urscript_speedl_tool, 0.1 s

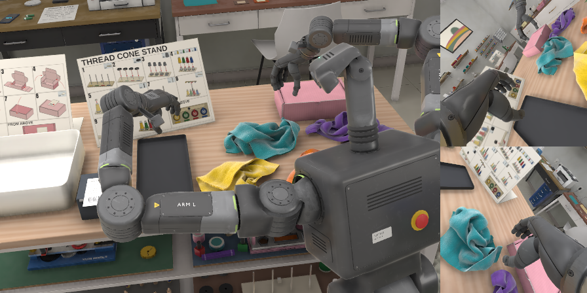R 169 702 1357, -3 99 -11, -71 5 70, 57, tips 15 11 124, 21 83 125, 4 83 126, -12 84 122, -28 85 109. L -188 692 1178, 7 91 41, -60 37 -71, 59, tips 15 -9 125, 21 -84 126, 4 -82 125, -12 -82 122, -27 -84 109. Base. Camera 856, -3 56 83, 100 5 0

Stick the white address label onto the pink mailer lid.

speedl(in_tool([0.002, -0.005, -0.003, 0.00, 0.00, 0.00]), a=5) # right
rq_move(104) # right
set_thumb([0.000, 0.000, 0.000]) # right
set_index([0.000, 0.000, 0.000]) # right
set_middle([0.000, 0.000, 0.000]) # right
set_ring([0.000, 0.000, 0.000]) # right
set_little([0.000, 0.000, 0.000]) # right
speedl(in_tool([-0.021, 0.204, -0.111, 0.08, 0.11, -0.39]), a=5) # left
rq_move(113) # left
set_thumb([0.000, -0.014, 0.000]) # left
set_index([0.000, 0.018, 0.000]) # left
set_middle([0.000, 0.019, 0.000]) # left
set_ring([0.000, 0.012, 0.000]) # left
set_little([0.000, 0.017, -0.003]) # left
set_base([0.000, 0.000, 0.00])
